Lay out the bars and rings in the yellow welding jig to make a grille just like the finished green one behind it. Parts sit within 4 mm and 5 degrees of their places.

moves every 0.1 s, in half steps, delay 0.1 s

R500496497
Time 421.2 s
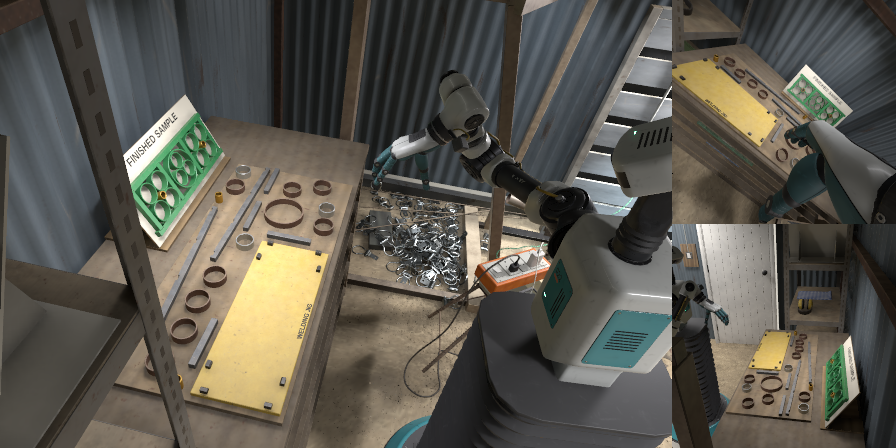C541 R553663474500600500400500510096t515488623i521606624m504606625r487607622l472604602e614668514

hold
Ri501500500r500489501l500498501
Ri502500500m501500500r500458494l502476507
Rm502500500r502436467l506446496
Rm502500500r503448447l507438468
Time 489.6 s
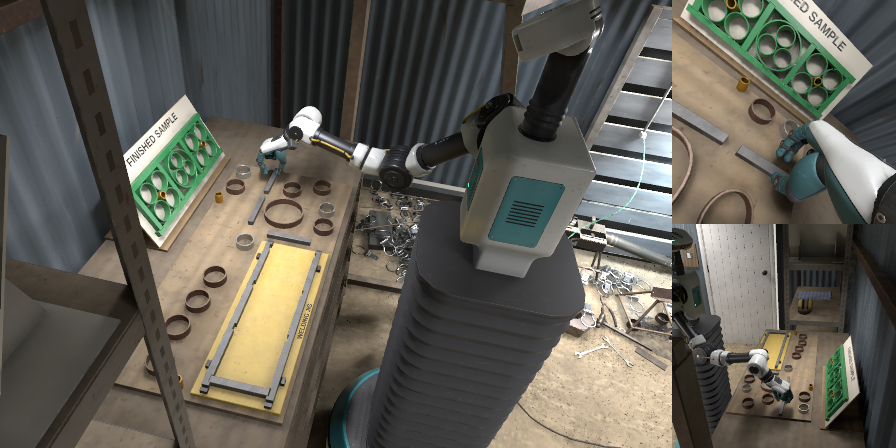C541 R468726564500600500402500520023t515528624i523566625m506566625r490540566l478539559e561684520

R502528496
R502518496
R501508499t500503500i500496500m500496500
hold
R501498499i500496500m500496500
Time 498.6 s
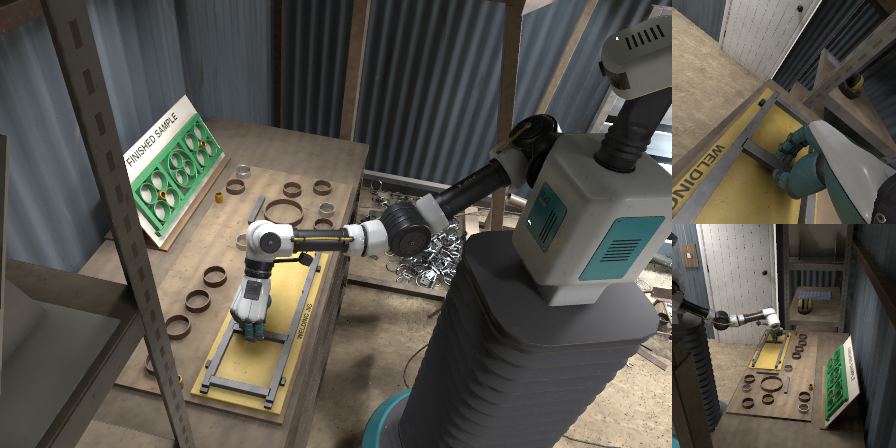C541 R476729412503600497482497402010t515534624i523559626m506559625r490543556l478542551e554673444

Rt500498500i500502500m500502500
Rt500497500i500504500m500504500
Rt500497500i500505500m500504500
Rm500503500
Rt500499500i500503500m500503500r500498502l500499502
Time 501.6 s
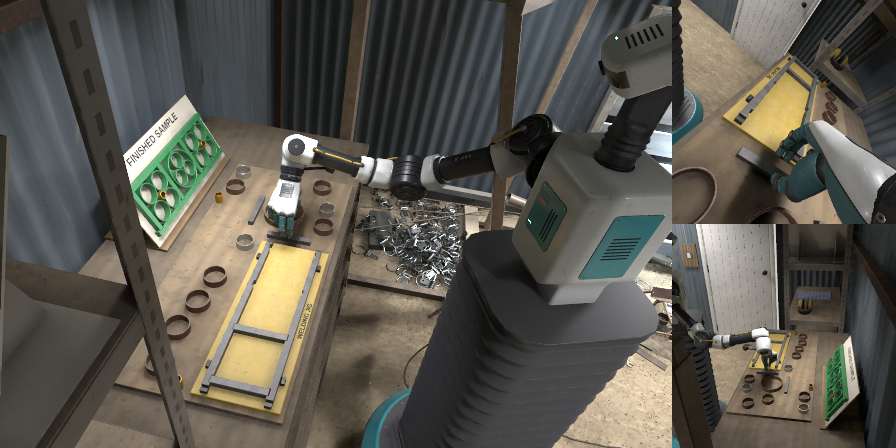C541 R487725497500600500480500402023t515527624i523566626m506566625r490540566l478539559e564676498

hold
R503498497
R503504497
R503512497
R501522499
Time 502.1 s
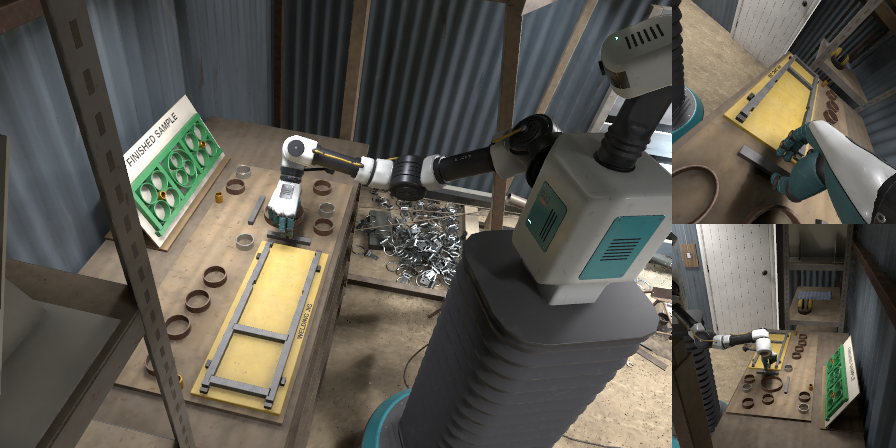C541 R487727497500600500480500402023t515527624i523566626m506566625r490540566l478539559e564676498

R501528499
R503522497
R504512499t500504500i500494500m500495500
R504504499
Ri500494500m500495500
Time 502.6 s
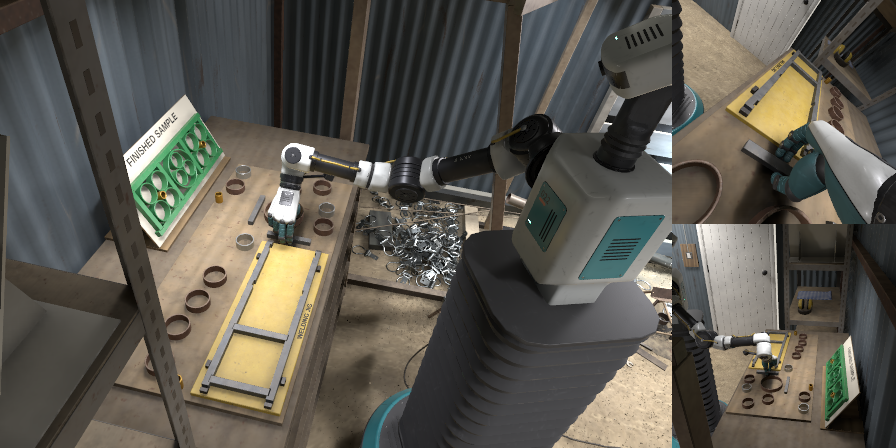C541 R487732497500600500480500402019t515529624i523563626m506564625r490540566l478539559e563676496

R503498497t500503501i500498500m500495500
Rt500503501
Rt500504500m500500499
Rt501510496i499493497m499495497r500500499l500500499
Rt502519492i498488496m499490495r500500497l501500497
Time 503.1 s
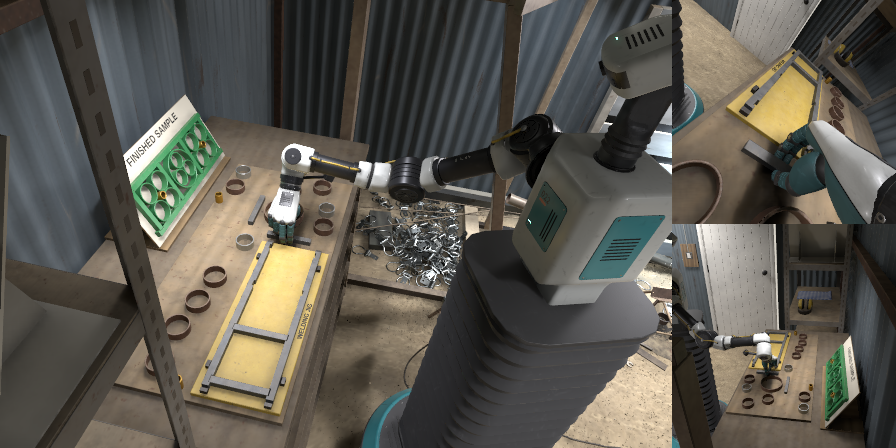C541 R487733497500600500480500402013t515532625i524561626m507561626r490540566l478539559e563676496

R503488497t502519493
R503474494t502523491i498487496m499488495r500500497l501501497
R501456483t503526489i498486494m499487494r500500497l501501497
R500442465
R499442438t502525490i498486495m500488495r500500497l500500498
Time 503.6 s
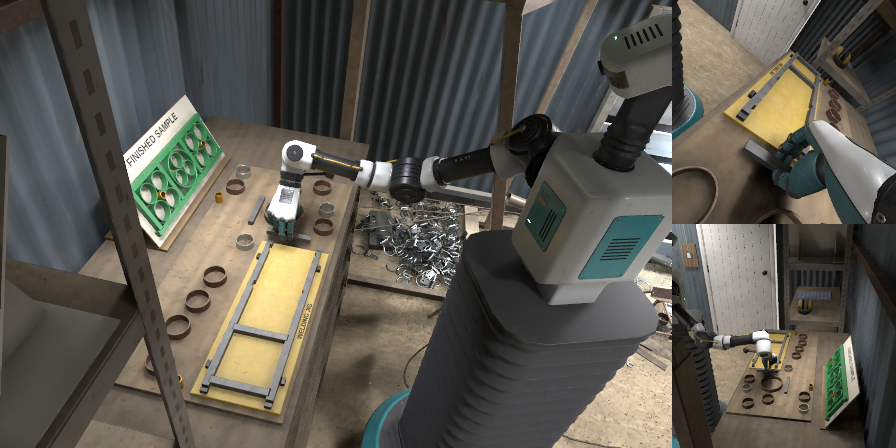C541 R487728495500600500480500402010t515533624i523558625m505558625r490540561l479540555e564677497

R497456412t502524491i498487495m500489495r500501497l500500498
R495474395t502523491l500500498
R493486388499500501500t502521492i498488496m500490495r500501497l500501498
R492492387t502519493i498489496
R493496388t502518494i498490497m500491496r500501498
